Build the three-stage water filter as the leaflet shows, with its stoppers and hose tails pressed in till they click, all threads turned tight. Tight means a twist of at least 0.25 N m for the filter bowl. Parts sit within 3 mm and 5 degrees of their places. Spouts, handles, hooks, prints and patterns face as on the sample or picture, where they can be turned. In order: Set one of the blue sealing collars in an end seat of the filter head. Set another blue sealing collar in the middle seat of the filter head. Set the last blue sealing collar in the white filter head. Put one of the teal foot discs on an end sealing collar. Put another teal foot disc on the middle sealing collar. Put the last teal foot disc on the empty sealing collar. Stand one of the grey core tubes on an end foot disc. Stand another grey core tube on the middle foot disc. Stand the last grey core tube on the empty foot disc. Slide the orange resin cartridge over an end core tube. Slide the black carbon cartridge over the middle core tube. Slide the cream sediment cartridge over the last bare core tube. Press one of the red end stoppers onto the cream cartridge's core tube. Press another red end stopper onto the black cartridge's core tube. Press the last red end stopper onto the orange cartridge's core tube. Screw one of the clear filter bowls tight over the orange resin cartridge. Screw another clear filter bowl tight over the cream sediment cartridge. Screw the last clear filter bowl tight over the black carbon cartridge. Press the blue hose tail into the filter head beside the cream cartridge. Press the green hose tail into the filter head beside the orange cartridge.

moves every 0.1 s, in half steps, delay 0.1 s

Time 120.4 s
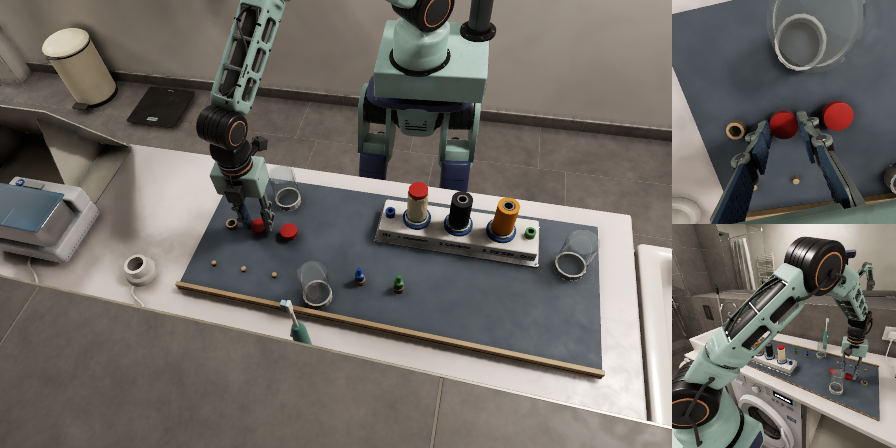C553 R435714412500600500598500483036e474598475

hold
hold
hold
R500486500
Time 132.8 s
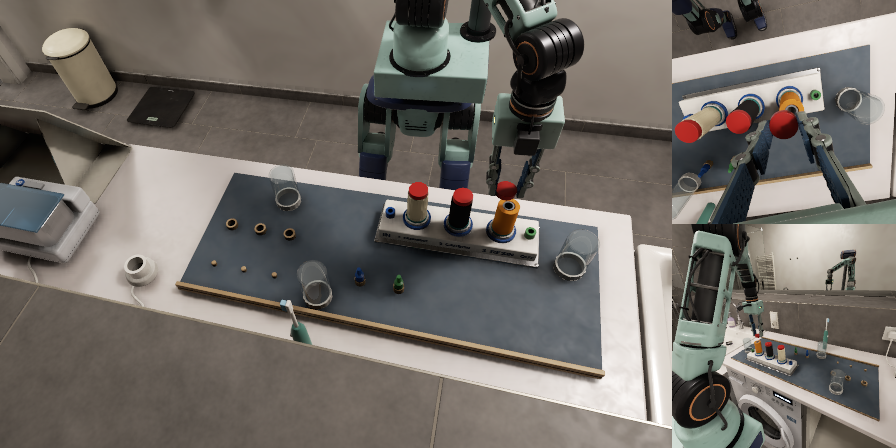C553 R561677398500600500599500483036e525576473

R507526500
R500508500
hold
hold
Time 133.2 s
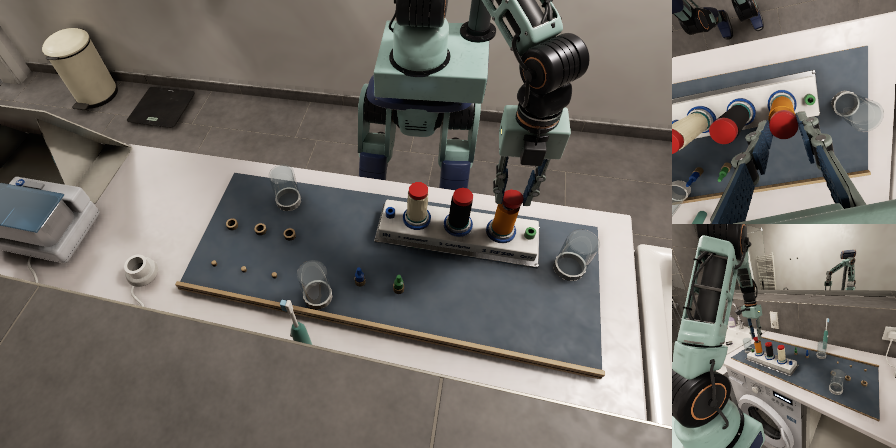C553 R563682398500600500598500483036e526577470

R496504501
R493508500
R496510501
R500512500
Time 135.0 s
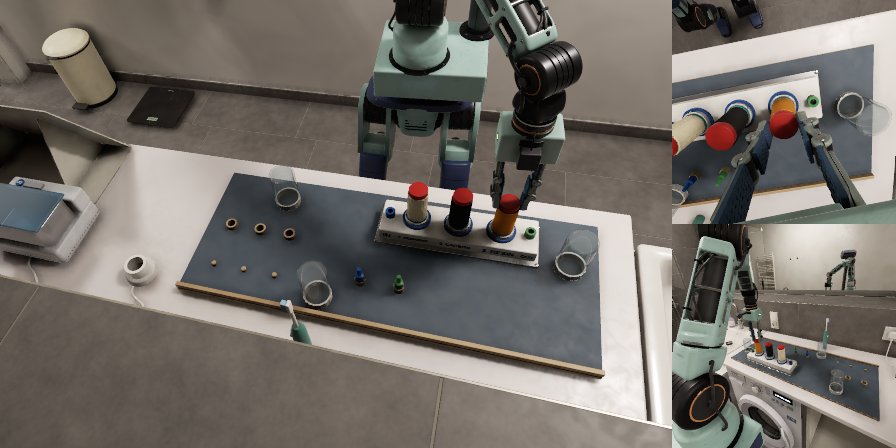C553 R562686398500600499599499483036e526578468

hold
R498522497
R498504497503500500511
R498502497
R500498500
R501496502
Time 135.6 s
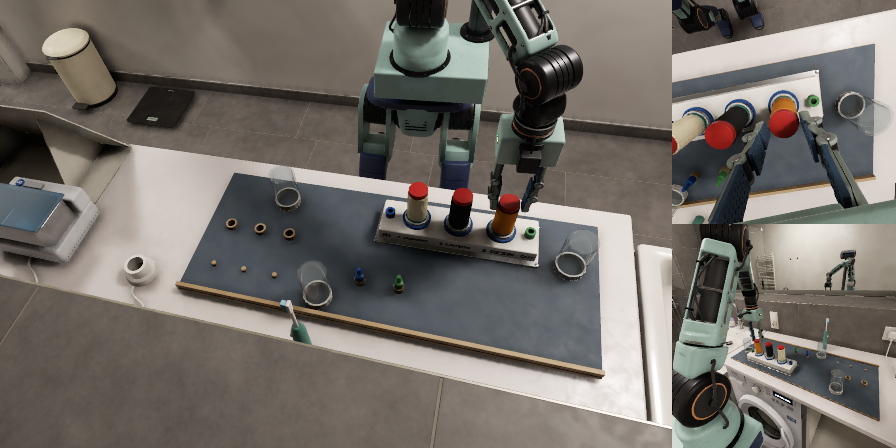C553 R562686397500600500599500483047e526578468

R502494499
R502480499
R509466496500500500524
R536468482
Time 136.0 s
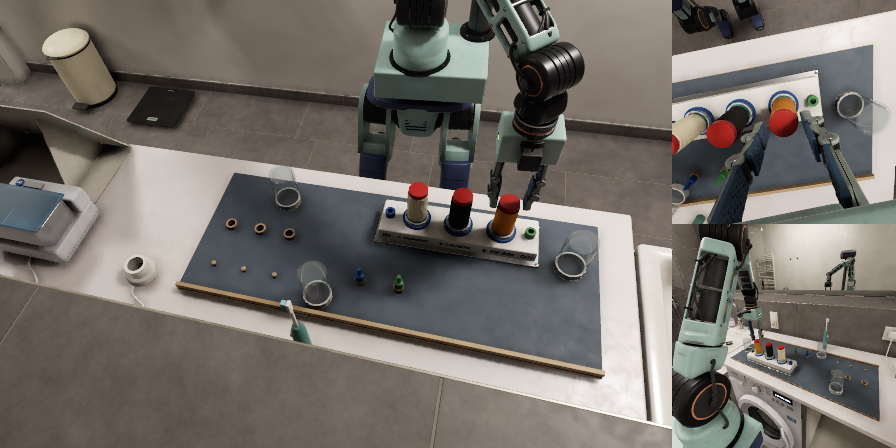C553 R562684397500600500599500483047e526578469

R565480464
R584498453
R593514452e542550434
R593524452e547556435
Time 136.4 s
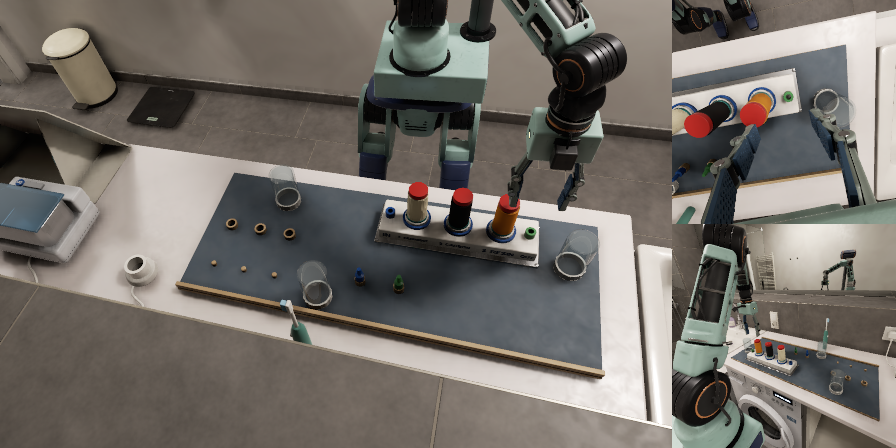C553 R577680389500600500599500483071e534585458

R586532455e550556443
R563536468e540546460
R536534482
R511520492
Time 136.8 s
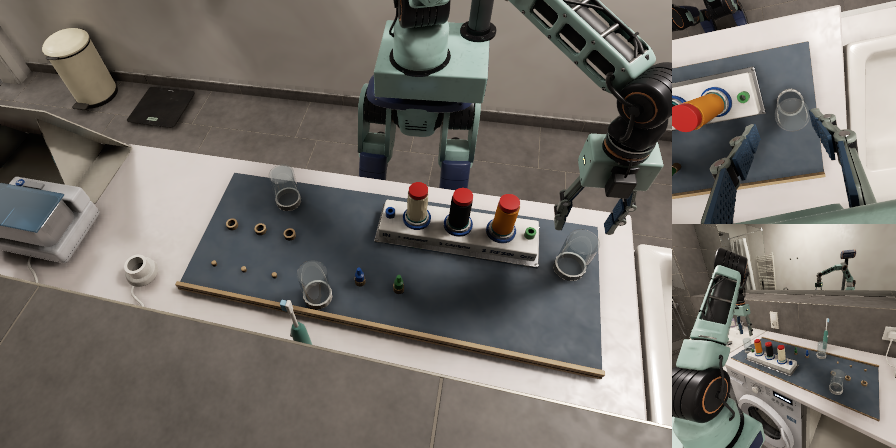C553 R593687381500600501599501483071e543596448

hold
R500500500
hold
R500502500
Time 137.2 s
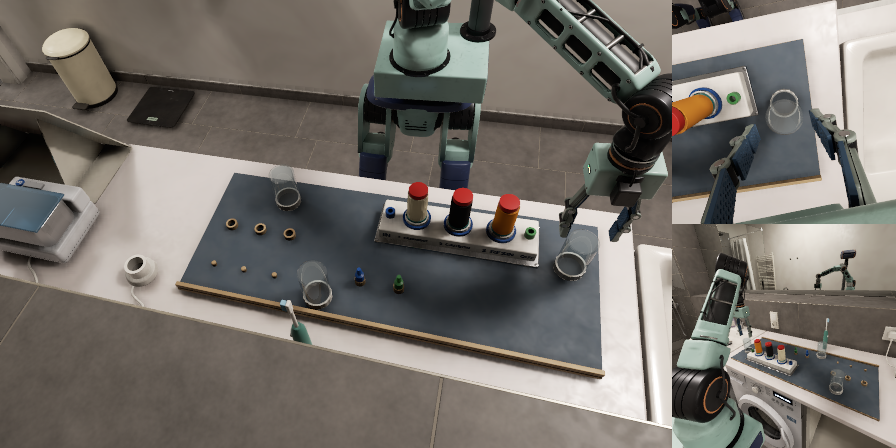C553 R594688381500600500599500483071e543596448

R499512498
R499522498
R500532500
R501536502
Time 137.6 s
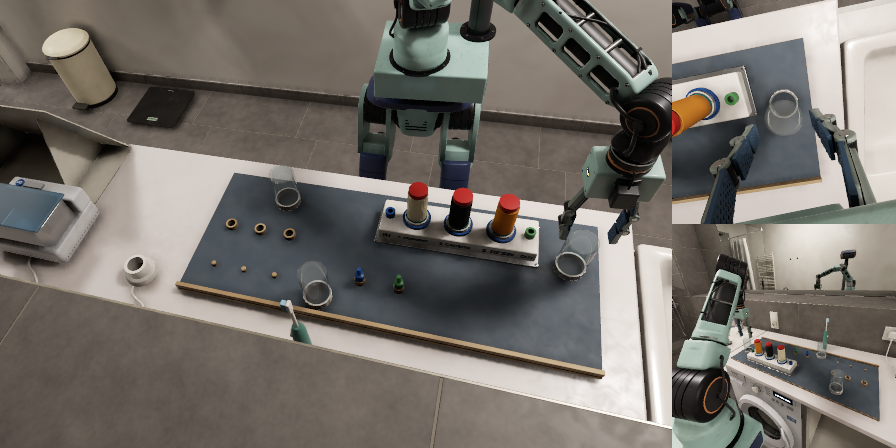C553 R594691380500600500599500483071e543597447

R501534502
R502526499500500500481
R500516500
R500508500
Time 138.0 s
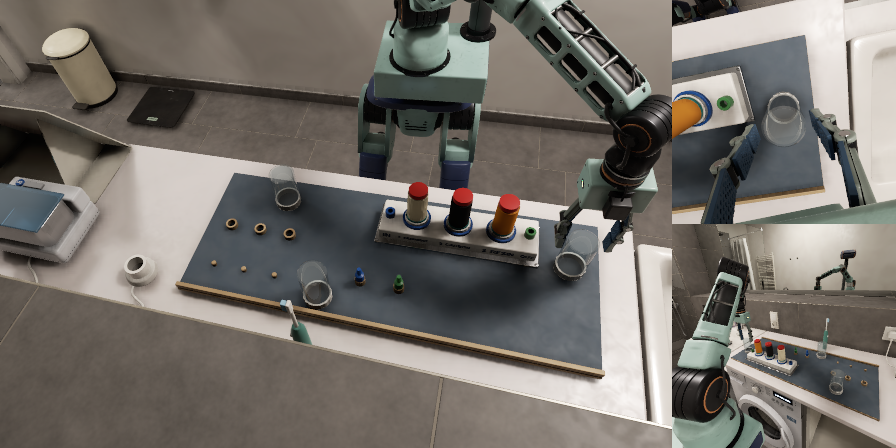C553 R594698380500600500599500483070e543599446

hold
R500502500500500500493
hold
hold
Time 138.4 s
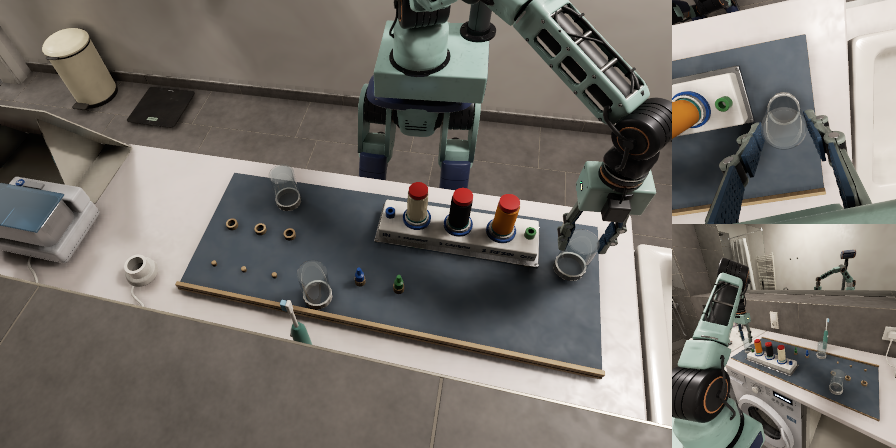C553 R594698381500600500599500483056e543599446

hold
hold
R500484500500482500500
R500466500500460500500
R500442500500434500500
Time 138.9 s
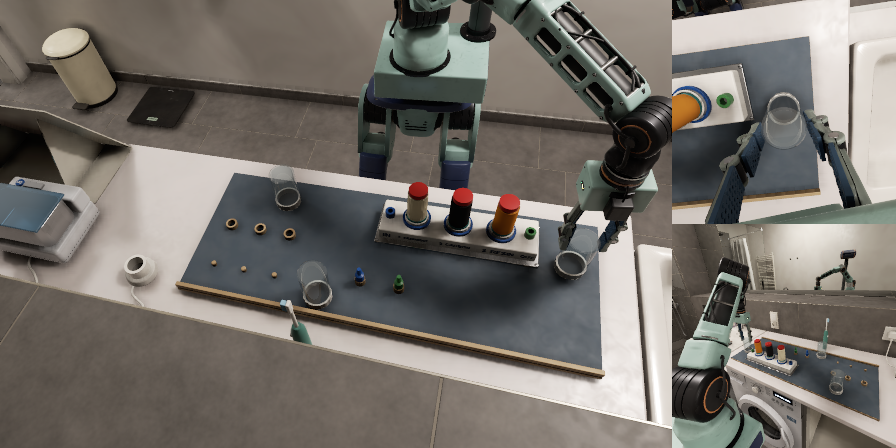C553 R594695381500600500600500498056e542598446

R497430500498414501500
R498432501500406500500e478494500
R497440502501402502500e476500497
R492450503501402502500
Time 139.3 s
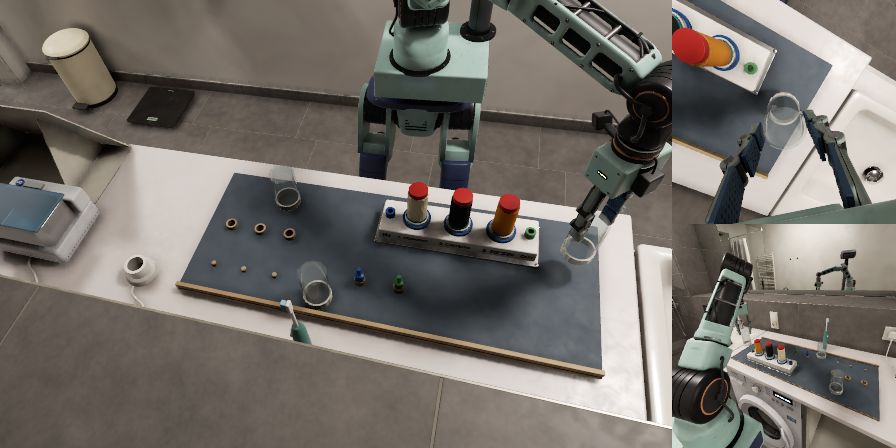C553 R594682381500600500584500555056e539597447

R489454505500402500500
R486456508500402500500
R482458510501400502500
R479462512501400502500
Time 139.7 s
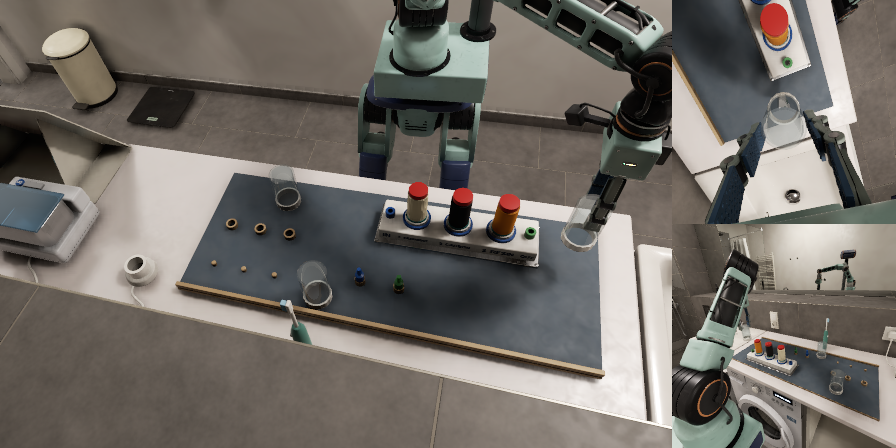C553 R591671382500600500514500599056e533595448

R475466513500402500500e465496505
R471468515500402500500e459496504
R468472517500400500500e459496507
R465478520500400500500e457496508
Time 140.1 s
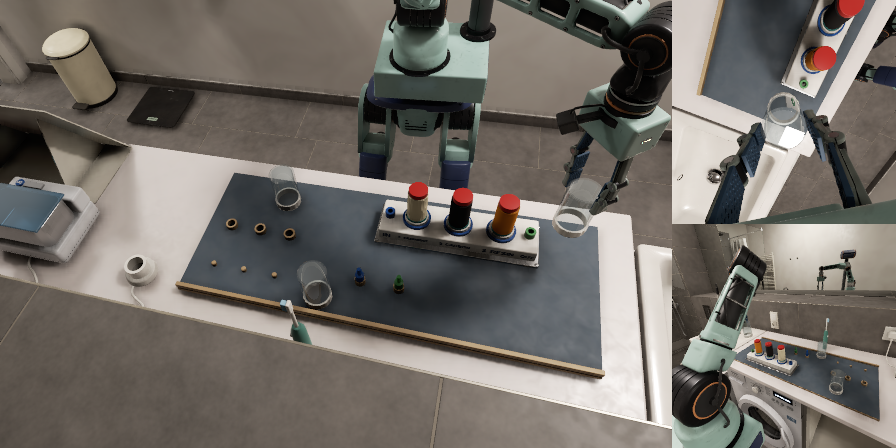C553 R585664386500600500443500582056e524594449

R462482519501400502500e455498509
R459486521501402502500e452498509
R458490524500400500500e448502510
R456490524500402500500e446504511
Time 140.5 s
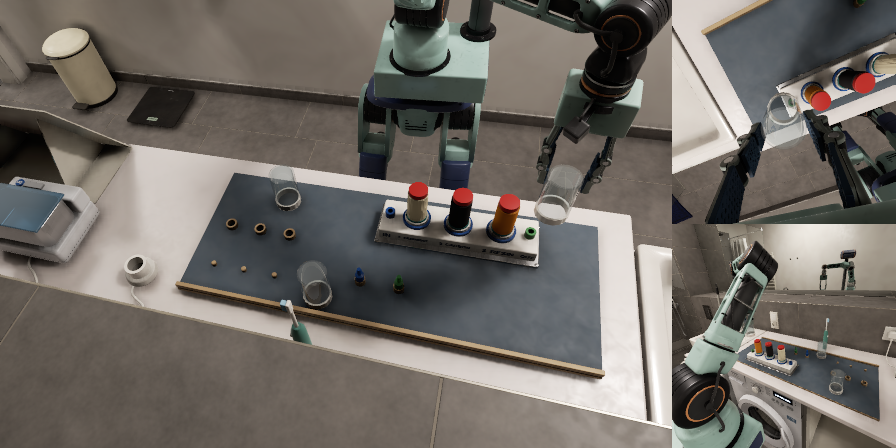C553 R577661390500600500405500530056e516593451

R451492524501402502500e445508512
R449494528501402502500e440510512
R449502528503410500500
R461526520503436500500
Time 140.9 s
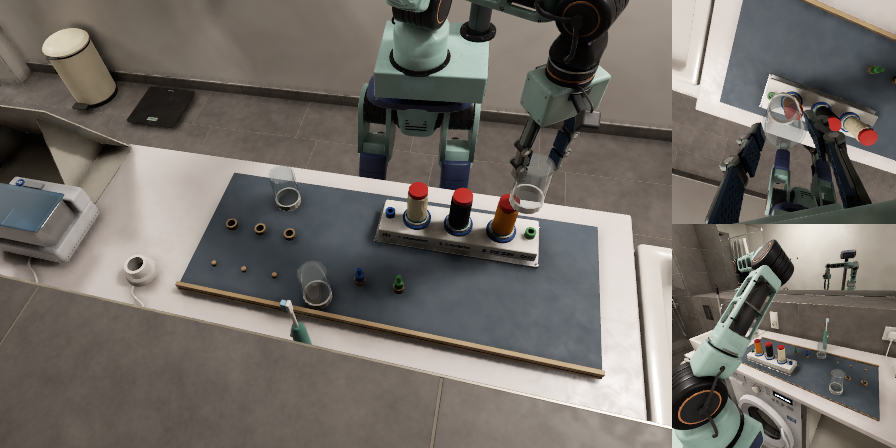C553 R567659395500600499409500458056e503595454

R478554510500462500500
R492580503500484500500
R498592501
R500580500
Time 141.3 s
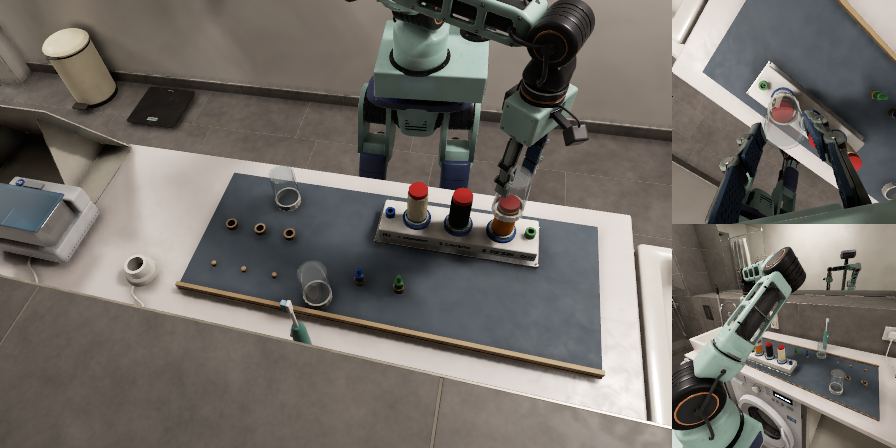C553 R562675398500600500423500436056e494601453

R500554500500500500500e492524486
R501526502
hold
hold
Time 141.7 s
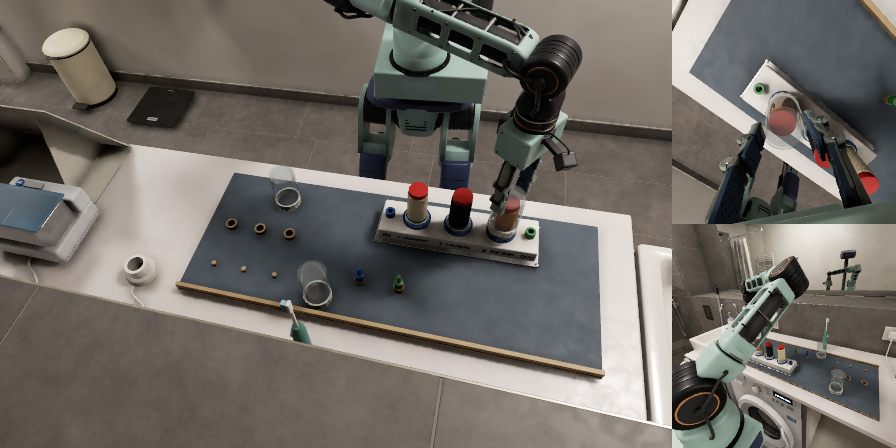C553 R562683398500600500423500436056e493604451

R500500500
hold
R501504502
R501506504
R500510503
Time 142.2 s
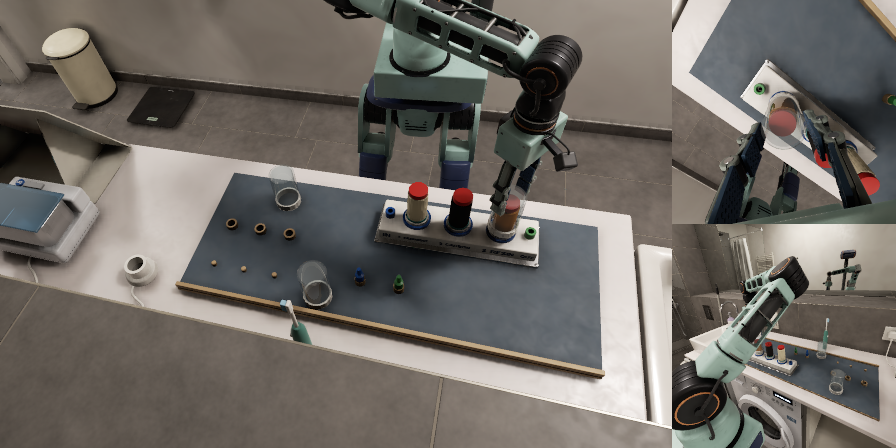C553 R562683398500600500423500436056e493604451

R500510500
R500508500
hold
hold
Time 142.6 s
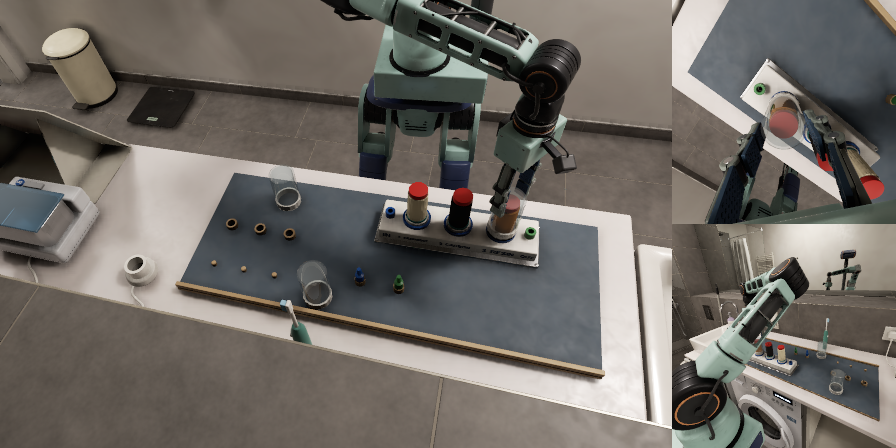C553 R563685398500600500423500436056e493605451

R498502501500528500490
R498502501500558500500
R500502500500582500500
R500502500500602500500e520468515
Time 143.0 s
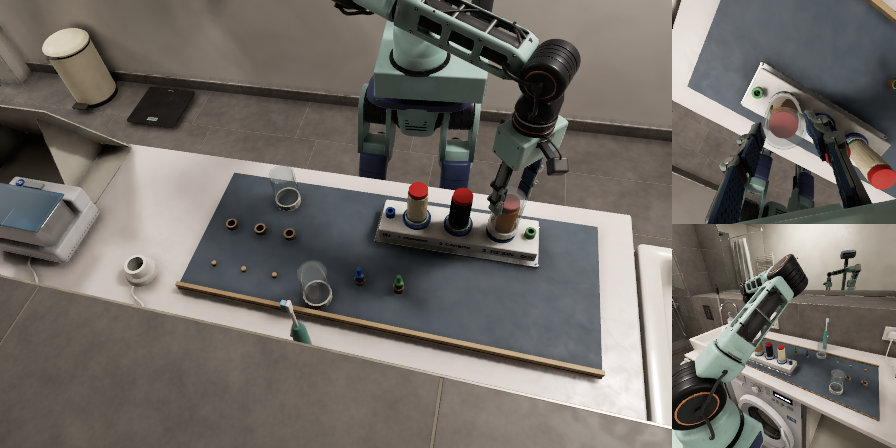C553 R563685398500600500408500460055e496600453

R499502498500610500500
R497502500500610500500
R497502500500608500500
R497500500500610500500
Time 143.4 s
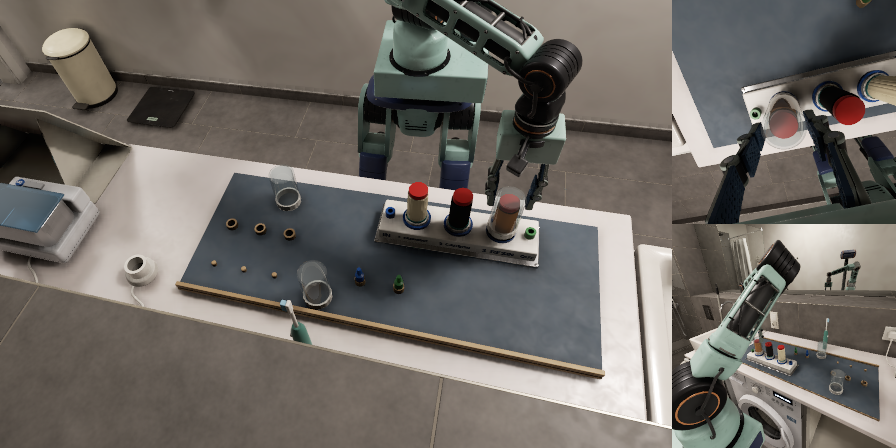C553 R563685398500600500405500530055e500595456

R497500500500610500500e528472519
R497500500500612500500
R497500500500610500500
R497500500500608500500
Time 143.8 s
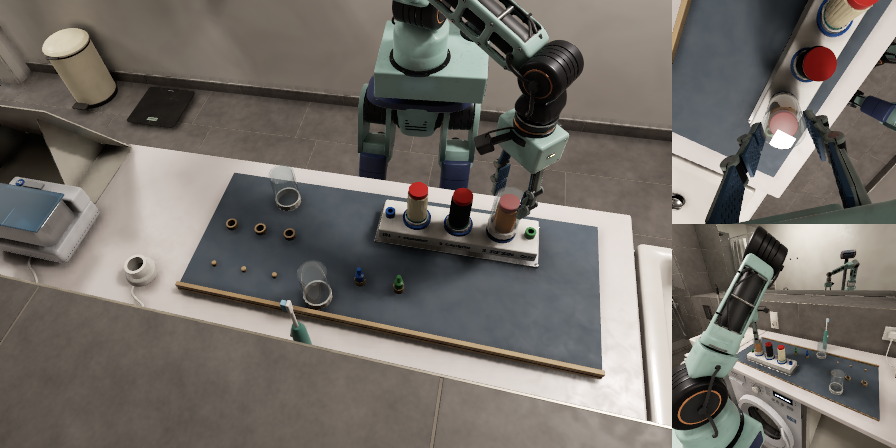C553 R563685398500600500459500591055e507588460

R497500500500610500500
R497500500500612500500e531480517
R498498501500612500500
R498498501501610502500
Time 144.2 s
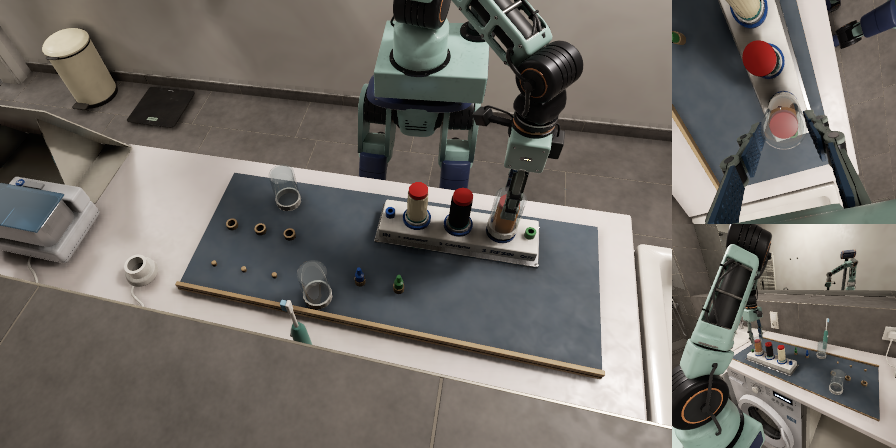C553 R563685398501600500540500592055e514583464

R498498501501608502500
R498498501500610500500
R498498501500610500500e524490510
R498498501500610500500
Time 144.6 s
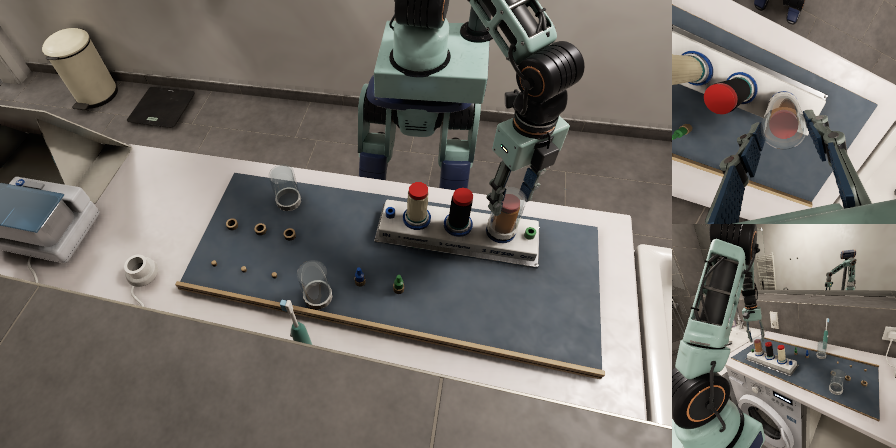C553 R563685398500600500595500532055e522579467

R498498501500610500500
R498498501500610500500
R500498500499610498500
R500496500499610498500
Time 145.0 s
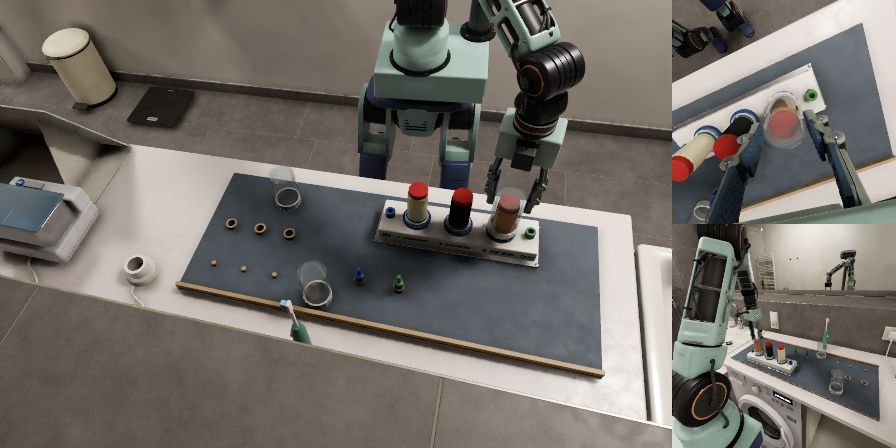C553 R562685398499600500587500451055e527578469

R500496500499610498500
R500496500499610498500e515494507
R500496500499610498500
R500496500499610498500
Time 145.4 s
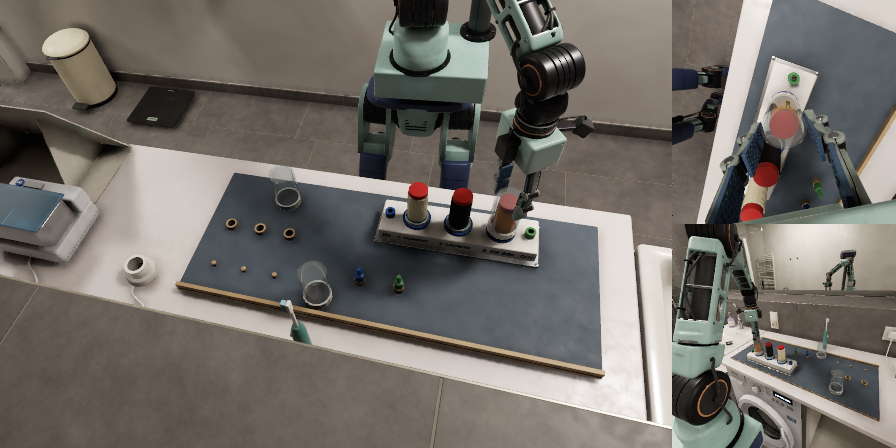C553 R562685398499600501512501401055e533576471

R500496500499608498500
R502496499499608498500
R502496499499590498500
R502496499497566500500
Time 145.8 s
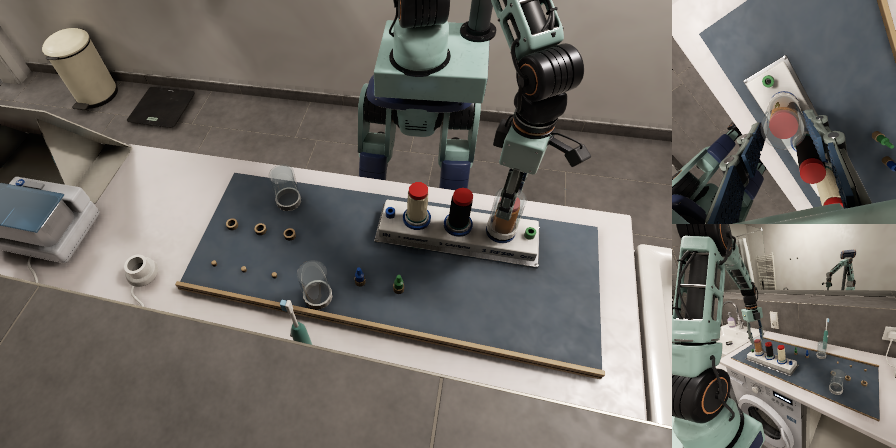C553 R562686398500600501444500417055e536576472

R502496499498536501500
hold
hold
R502496499498498501511
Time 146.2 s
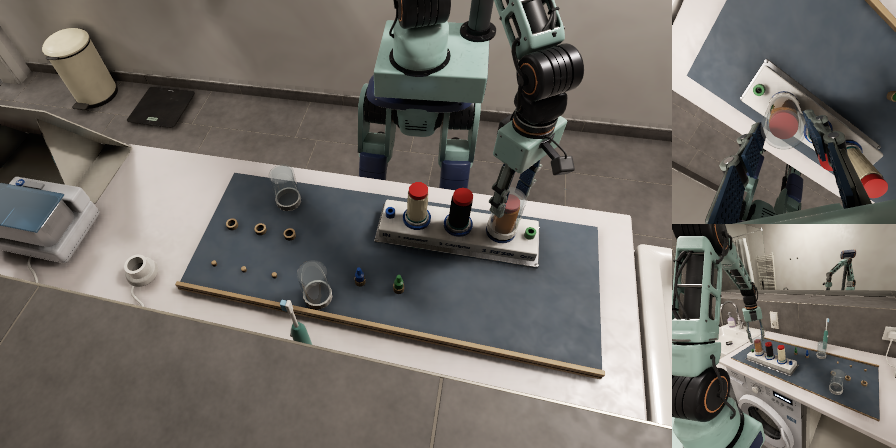C553 R562686398500600501421500439055e538576473

R502496499498494501500
R500498500500470500500
R498502501500444500500
R497502500500418500500
